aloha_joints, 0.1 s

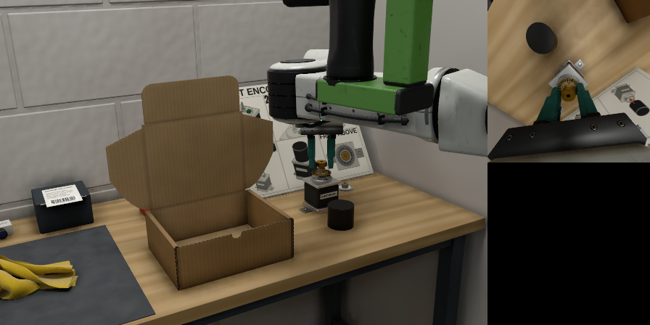R joints -8 87 90 77 92 89 155, 915 -254 115, 0 0 -100, 69 72 0, 33. Torso joints 343. Base. Camera 115 570 489, 76 -57 -31, -61 -79 -4
[-0.146, 1.526, 1.578, 1.351, 1.612, 1.551, 2.699, 0.35, 0.343, 0.000, 0.000, 0.000]

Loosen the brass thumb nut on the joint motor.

[-0.148, 1.512, 1.563, 1.355, 1.629, 1.564, 2.532, 0.16, 0.343, 0.000, 0.000, 0.000]
